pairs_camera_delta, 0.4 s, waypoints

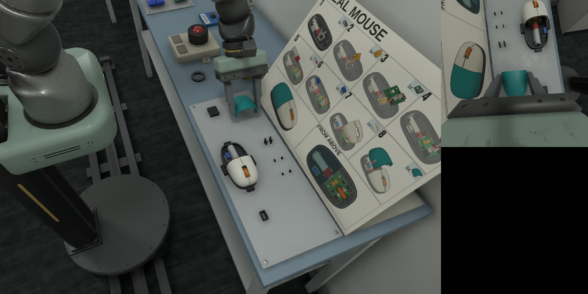R 58 -97 715, 13 88 45, -95 24 -19, 54. Camera 558, 1 -59 -80

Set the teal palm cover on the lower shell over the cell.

position x=-17 y=+59 z=-82 rotation rx=+0.1 ry=-1.5 rz=-2.0 grip=-3
